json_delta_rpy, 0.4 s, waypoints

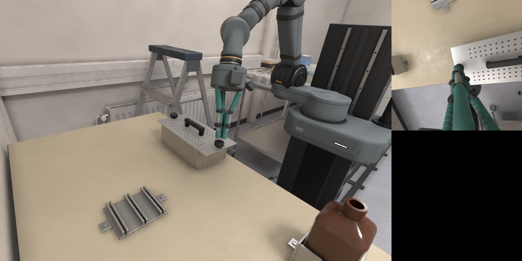R 443 -136 119, 26 23 -94, 47 -88 -8, 6. Base. Camera 876 233 409, -60 -66 -45, -76 64 7

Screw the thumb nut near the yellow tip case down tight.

{"arm": {"position": {"x": 1.3, "y": 1.5, "z": -4.0}, "rotation": {"roll": -13.8, "pitch": 5.3, "yaw": 42.9}, "grip": 0.31}, "base": {"forward": -0.1, "left": 0.0, "turn_left": 0.0}}
